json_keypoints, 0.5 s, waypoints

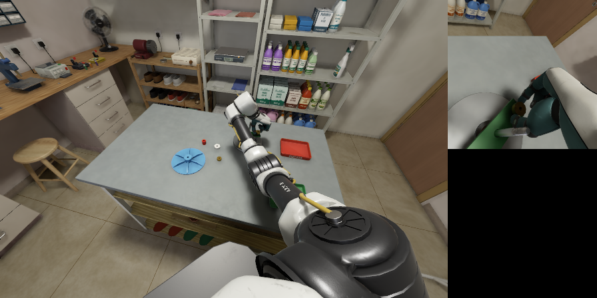R 512 -555 920, -1 0 -100, -20 -98 0, 10, tips 15 29 125, 15 65 126, 6 43 74, -10 40 66, -21 39 59. Base. Head -33 45. Camera 75 -49 1460, 57 -38 -73, -54 -84 1
{"arm": {"points": [512.4, -555.2, 1040.3, 514.7, -540.4, 920.3, 508.6, -570.0, 920.3], "thumb": [15.2, 28.7, 124.6], "index": [15.4, 64.6, 125.9], "middle": [6.0, 43.1, 74.0], "ring": [-10.1, 40.1, 66.1], "little": [-21.4, 38.6, 59.3]}, "base": [0.0, 0.0, 0.000], "head": [-0.576, 0.784]}

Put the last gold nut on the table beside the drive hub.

{"arm": {"points": [511.2, -556.7, 1040.4, 505.4, -548.2, 920.5, 517.4, -564.2, 920.4], "thumb": [16.5, 46.2, 118.6], "index": [18.0, 46.4, 119.2], "middle": [6.0, 43.1, 71.0], "ring": [-10.1, 40.1, 63.2], "little": [-20.9, 39.1, 56.7]}, "base": [0.1, 0.0, 0.000]}
